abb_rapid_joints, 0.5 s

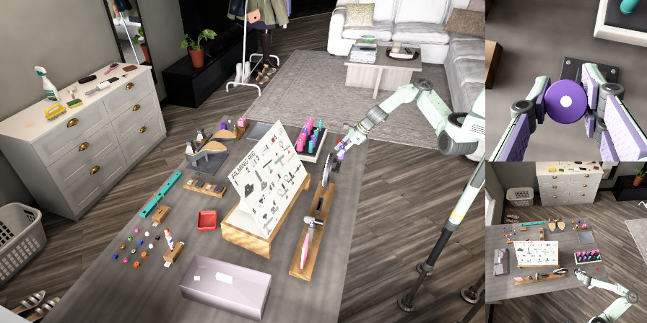R joints 50 100 -81 135 -103 72 59, 649 178 133, 44 28 -85, 52 -85 0, 29. Torso joints 611. Base. Camera 124 1363 1063, 56 -54 -62, -73 -68 -6
MoveAbsJ [49.6,100.2,-80.7,135.0,-102.8,71.6,59.3], vmax, fine, tool0;
g_MoveTo 29.5;
Set_torso [611.3];
Set_base [0.0,0.0,0.0];

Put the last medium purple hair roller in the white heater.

MoveAbsJ [56.9,98.2,-80.6,121.4,-98.6,69.3,42.8], vmax, fine, tool0;
g_MoveTo 21.5;
Set_base [0.1,-0.1,0.0];
